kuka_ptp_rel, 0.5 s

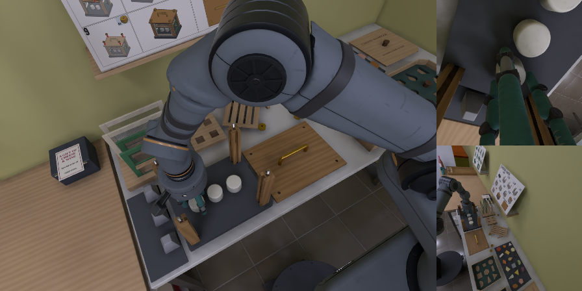R joints 17 -70 53 97 -9 36 63, 453 267 51, 0 -1 -100, -33 -94 1, 51. Torso joints 855. Base. Camera 192 273 670, 53 -19 -82, -46 -89 -9

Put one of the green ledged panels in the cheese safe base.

PTP_REL {A1 0.35, A2 0.40, A3 -9.44, A4 2.31, A5 -1.88, A6 5.86, A7 -9.03}
